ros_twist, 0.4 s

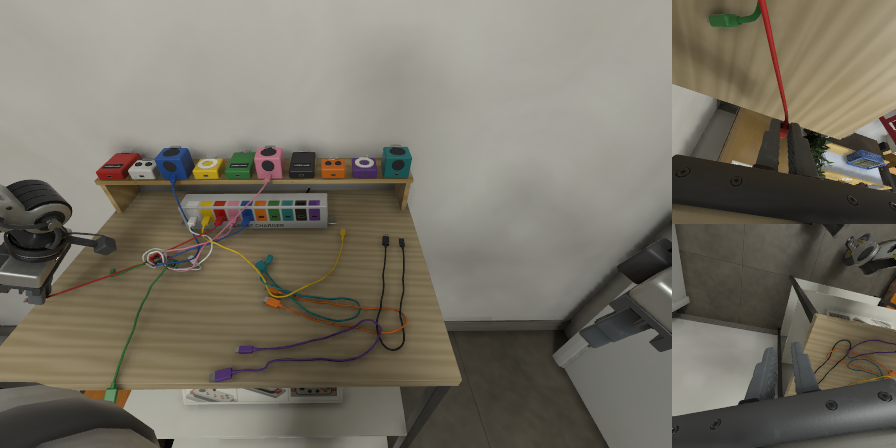R 392 -167 194, 11 14 -98, -78 63 0, 19. L 172 645 57, -30 40 -87, -80 -60 0, 11. Base. Head 25 42. Camera 116 35 503, 67 31 -67, 42 -91 0

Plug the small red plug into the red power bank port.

right_twist: {linear: {x: 0.000, y: 0.000, z: 0.000}, angular: {x: 0.00, y: 0.00, z: 0.00}}
right_gripper: {position: 0.019}
left_twist: {linear: {x: -0.022, y: 0.012, z: 0.001}, angular: {x: 0.01, y: -0.01, z: 0.02}}
left_gripper: {position: 0.000}
cmd_vel: {linear: {x: 0.000, y: 0.000}, angular: {z: 0.000}}
head: {pan: 0.00, tilt: 0.00}
